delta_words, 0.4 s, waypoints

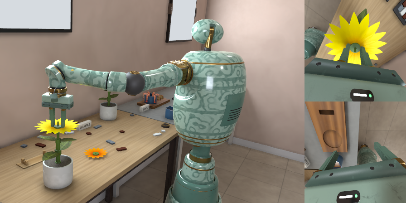R 421 522 2173, 0 100 0, 97 0 -26, 110. L -341 440 1099, 0 100 0, -100 0 8, 31. Base. Camera 1508, 2 28 96, 100 -9 0

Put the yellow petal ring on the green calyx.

R right 0 L down 1 open 13 B500500500
